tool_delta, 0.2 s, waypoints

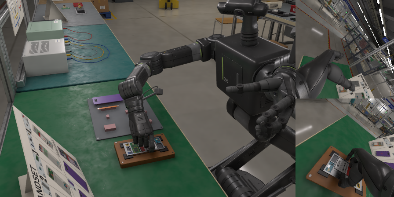R -1 645 805, 9 100 0, 30 -3 -95, 30, tips 15 16 107, 16 78 108, 7 44 65, -10 42 58, -22 41 53. L 200 284 489, -96 15 -24, -26 -11 96, 96, tips 15 12 123, 21 -106 124, 4 -106 125, -13 -107 122, -28 -104 102. Base. Camera 665, 0 48 88, 100 0 0

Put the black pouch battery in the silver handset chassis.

R499497491500499500502t501497501i500500500m500500501r500500500l500500500 L500500500500500500500 B500500500
